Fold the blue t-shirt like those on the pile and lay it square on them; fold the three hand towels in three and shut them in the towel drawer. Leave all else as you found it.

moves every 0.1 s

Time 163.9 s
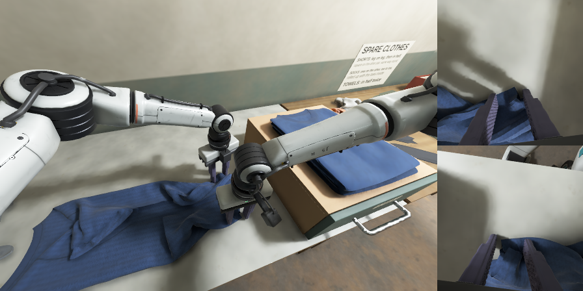C543 R517623292499600500404499472046e586525293 L503623331500600500583500556043e441529298 E500543

R500505499500500499493 L499502500500500500494
R499505499500500499488 L498502499500500500490
R498505499 L498502498
R498505499499499498485 L498502499500500500493
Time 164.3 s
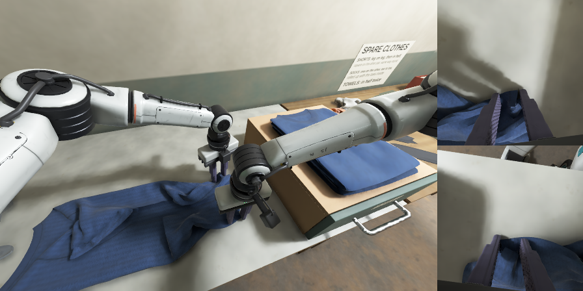C543 R515623292498600501404498472028e586525293 L502623330500600500583500556027e440529298 E500543

R499505499 L497502498
R500505499499500498493 L497502498500500500494
R499505499 L497502498
R500505499500501498494 L497502499500500500495
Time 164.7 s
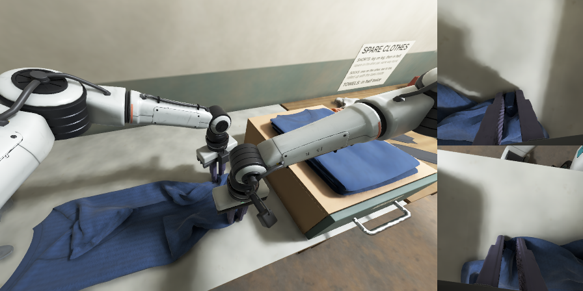C543 R514623291499600500404499471016e584525294 L501623330500600500583500556017e439529298 E500543

R499505499 L497502499
R500505499499500499494 L497503498500500500494
R499505499 L497503498
R500505499499500499496 L497503498499500501496
